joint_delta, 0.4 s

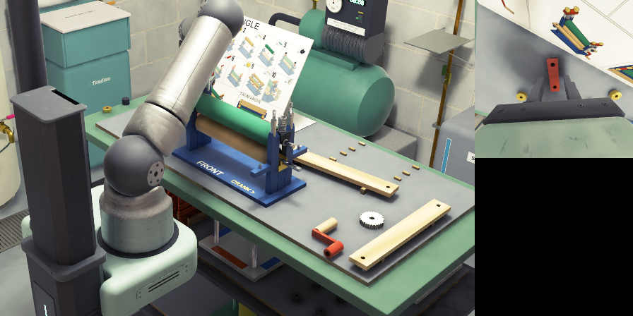R joints -12 54 44 80 -40 62 32, 522 377 51, 0 0 -100, 52 -85 0, 40. Torso joints 527. Base. Camera -645 -963 904, 62 61 -50, 71 -70 2

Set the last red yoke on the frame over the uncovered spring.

R497506494503497489503500 B500500500
